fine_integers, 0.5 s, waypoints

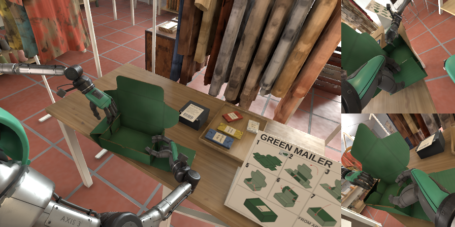R 467 -247 74, -14 97 -19, 99 15 4, 41, tips 23 19 124, 24 78 125, 7 72 124, -10 40 64, -21 39 58. L 453 -8 104, 1 -1 -100, -17 98 -1, 33, tips 15 -23 124, 21 -71 125, 4 -71 125, -12 -71 121, -27 -74 109. Base. Camera 26 -529 714, 68 32 -66, 49 -87 7
46712,-24715,7357,-12077,-14459,-10459,4103,2295,1882,12402,2351,7773,12491,709,7197,12421,-964,4043,6403,-2107,3911,5761,45329,-769,10449,-2745,31235,-145,3320,1508,-2270,12422,2079,-7094,12510,388,-7086,12523,-1241,-7142,12116,-2743,-7396,10940,0,0,0

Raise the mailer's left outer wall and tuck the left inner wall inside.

46743,-24673,6585,-12082,-14391,-10416,4591,1547,1676,12402,2345,7708,12486,589,7652,12494,-970,4080,6471,-2064,3897,5755,44838,102,9449,-3370,30817,-3468,6052,1512,-1072,12421,2135,-8719,12524,389,-8272,12522,-1240,-8325,12114,-2718,-8487,10947,18,-31,-5
